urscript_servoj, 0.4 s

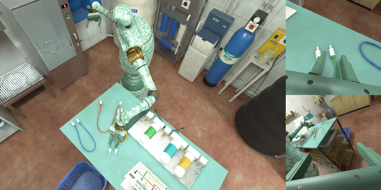R joints -7 50 46 132 -83 95 -50, 331 -286 242, 33 89 -31, 86 -41 -29, 110. L joints -28 61 46 90 -154 62 17, 378 762 61, 52 54 -67, 73 -69 1, 34. Torso joints 309. Base. Camera 354 1061 1186, -23 -47 -85, -95 29 9
servoj([-0.1271, 0.8735, 0.7995, 2.2976, -1.4441, 1.6642, -0.8791]) # right
rq_move(0) # right
servoj([-0.4907, 1.0673, 0.7994, 1.5711, -2.6822, 1.0760, 0.2977]) # left
rq_move(176) # left
set_torso([0.309])
set_base([0.000, 0.000, 0.0000])

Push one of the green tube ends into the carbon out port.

servoj([-0.1275, 0.8731, 0.8004, 2.2977, -1.4440, 1.6648, -0.8794]) # right
servoj([-0.3572, 1.1114, 0.6209, 1.4226, -2.6724, 0.9705, 0.3538]) # left
rq_move(170) # left
set_base([0.000, 0.000, 0.0001])
